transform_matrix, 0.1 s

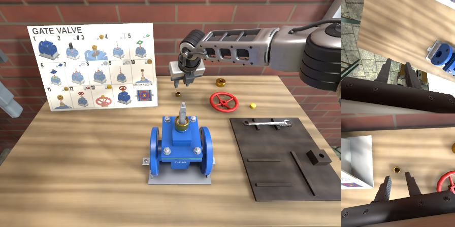R 626 -43 74, 38 9 -92, 23 -97 0, 35. L 299 281 278, 0 0 -100, 17 -99 0, 33. Base. Head 0 49. Camera 118 0 476, 66 0 -75, 0 -100 0
right matrix: 0.895 0.233 0.379 0.626 0.214 -0.972 0.092 -0.043 0.390 -0.001 -0.921 0.074; gripper: 0.035
left matrix: 0.985 0.171 0.001 0.299 0.171 -0.985 -0.002 0.281 0.001 0.003 -1.000 0.278; gripper: 0.033
base: 0.000 0.000 0.000
head: 0.000 0.849

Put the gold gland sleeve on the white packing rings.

right matrix: 0.880 0.267 0.392 0.641 0.245 -0.964 0.105 -0.033 0.406 0.003 -0.914 0.051
left matrix: 0.985 0.172 0.002 0.300 0.172 -0.985 0.003 0.284 0.002 -0.003 -1.000 0.275
